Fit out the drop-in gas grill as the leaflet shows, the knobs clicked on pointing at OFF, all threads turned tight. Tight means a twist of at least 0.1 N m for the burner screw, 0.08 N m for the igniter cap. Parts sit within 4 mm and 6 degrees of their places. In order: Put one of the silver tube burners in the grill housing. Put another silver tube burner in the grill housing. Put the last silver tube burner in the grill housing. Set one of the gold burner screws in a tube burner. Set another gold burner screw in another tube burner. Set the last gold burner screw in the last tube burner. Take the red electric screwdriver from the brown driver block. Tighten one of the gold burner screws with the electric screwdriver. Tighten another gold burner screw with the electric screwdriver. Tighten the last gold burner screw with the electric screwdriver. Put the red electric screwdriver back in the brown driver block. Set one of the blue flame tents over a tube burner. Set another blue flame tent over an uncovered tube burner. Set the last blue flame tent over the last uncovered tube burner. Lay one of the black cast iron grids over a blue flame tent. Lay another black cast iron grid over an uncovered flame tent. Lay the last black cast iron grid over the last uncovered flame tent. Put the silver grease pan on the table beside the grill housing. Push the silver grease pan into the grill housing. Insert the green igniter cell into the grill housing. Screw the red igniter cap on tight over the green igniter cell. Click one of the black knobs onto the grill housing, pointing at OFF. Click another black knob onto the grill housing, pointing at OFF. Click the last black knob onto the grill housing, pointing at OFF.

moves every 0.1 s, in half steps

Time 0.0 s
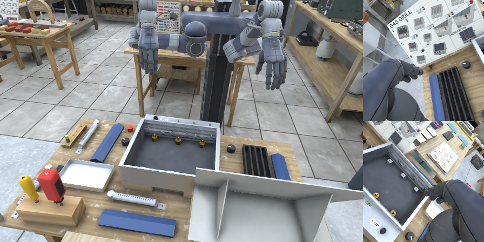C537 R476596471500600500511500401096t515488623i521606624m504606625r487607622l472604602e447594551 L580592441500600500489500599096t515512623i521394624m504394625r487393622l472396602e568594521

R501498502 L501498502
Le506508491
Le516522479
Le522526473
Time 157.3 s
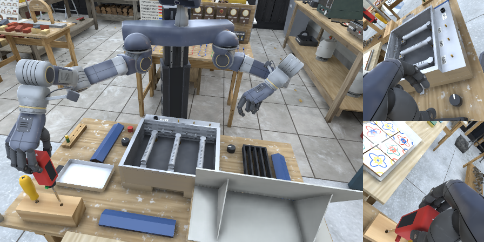C537 R411618357497600502493502400036t515521624i520572626m503572625r487572621l472568609e402604449 L576633446500600500598500521035t515478624i524428625m506428625r490460566l479461559e628621508

hold
hold
R501496502
hold
R501500502500502500500
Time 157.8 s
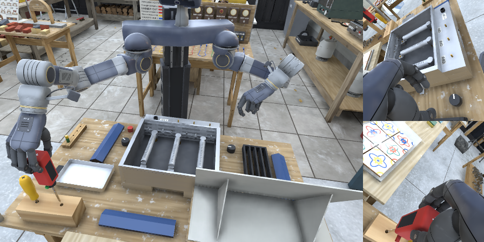C537 R411618357497600502493502400036t515521624i520572626m503572625r487572621l472568609e402604449 L576633446500600500598500521035t515478624i524428625m506428625r490460566l479461559e628622508

R503506503
R505510503498502501500
R503512503
R501514502500502500500
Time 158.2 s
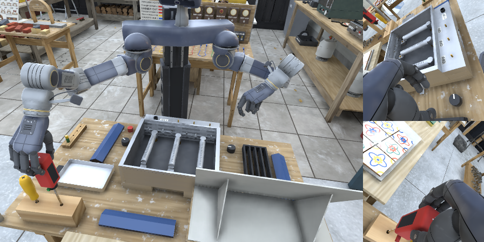C537 R412621357496600501491501400036t515521624i520572626m503572625r487572621l472568609e401606449 L576633446500600500598500521035t515478624i524428625m506428625r490460566l479461559e628622508

R499514502
R501510502
hold
hold
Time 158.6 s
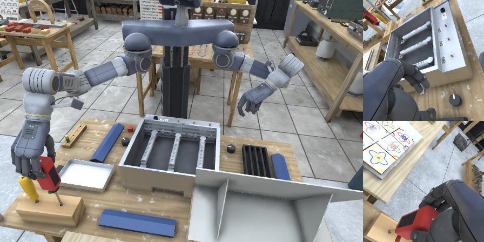C537 R412624356497600502490501400036t515521624i520572626m503572625r487572621l472568609e401608450 L576633446500600500598500521035t515478624i524428625m506428625r490460566l479461559e628622508

hold
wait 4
R501520504t500537486m501487495
R501544504
R501550502
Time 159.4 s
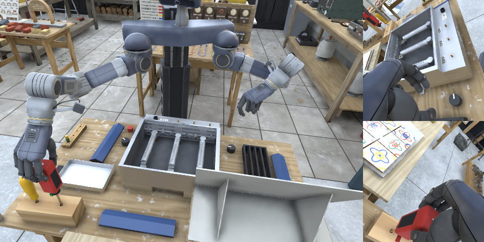C537 R412629357497600502490501400036t515521624i520572626m503572625r487572621l472568609e401612451 L576633447500600500598500521035t515478624i524428625m506428625r490460566l479461559e628622508

R501542502
R501532504
R501520504
R501508502
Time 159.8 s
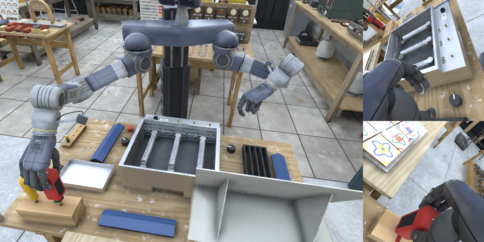C537 R412637357496600502490501400036t515521624i520572626m503572625r487573621l472568609e400617452 L576633446500600500598500521035t515478624i524428625m506428625r490460566l479461559e628622508

hold
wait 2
R501496504t499520495i501489498m500493498r500498500
Rt501500500i500499500m500499500r500499500
Rt500499500i500501500m500501500r500501500l500502500
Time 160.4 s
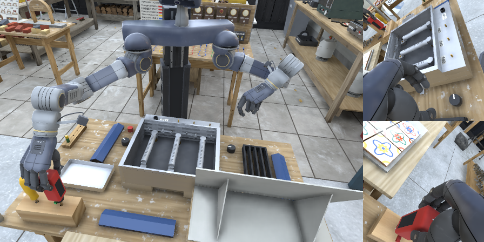C537 R412638357496600502490501400037t515521624i520572626m503572625r487573622l472568609e400617452 L576633446500600500598500521035t515478624i524428625m506428625r490460566l479461559e628622508

R501498502t500498500i499503500m500503500r500503500l500503500
Rt500498500i500504500m500504500r500505500l500505500
Rt500493500i500508500m500508500r500508500l500512500
Rt500488500i501511500m500512500r500512500l501515500
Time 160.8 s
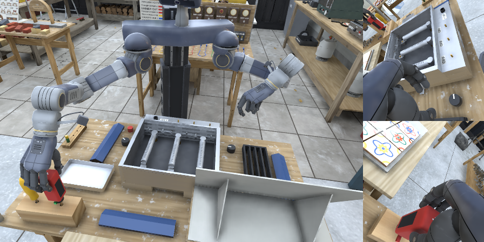C537 R412637357496600502490501400046t515516625i520577626m503577625r487578622l472574609e401617452 L576633447500600500598500521035t515478624i524428625m506428625r490460566l479461559e628622508

Rt500491500m501508500r500508500l501511500
Rt500496500
Rl500502500
Rl500502500
Rl500502500
Rl500502500
hold
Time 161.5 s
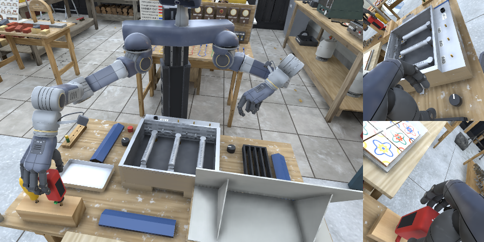C537 R412637357496600502490501400063t515508625i521586626m504585625r487586622l473588609e401617452 L576633447500600500598500521035t515478624i524428625m506428625r490460566l479461559e628622508

R499488502
R499470502e499476496
R501448502
R501430504
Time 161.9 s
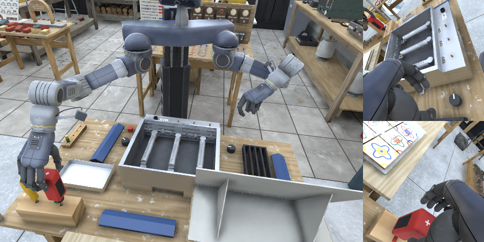C537 R412631357496600502490501400063t515508625i521586626m504585625r487586622l473588609e400613451 L576633446500600500598500521035t515478624i524428625m506428625r490460566l479461559e628622508

R501440502
R501470502
hold
hold
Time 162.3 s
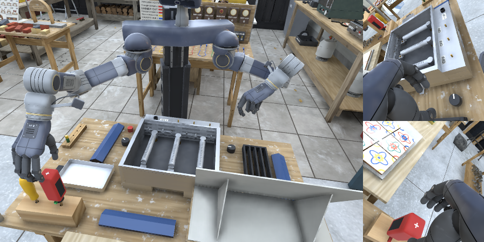C537 R412624357496600502490502400063t515508625i521586626m504585625r487586622l473588609e401608450 L576633446500600500598500521035t515478624i524428625m506428625r490460566l479461559e628622508

hold
hold
R499498502
R499500502
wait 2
R499498502
hold
R499492520500494500500 L477502502500502500500t500509500i500491500m500491500
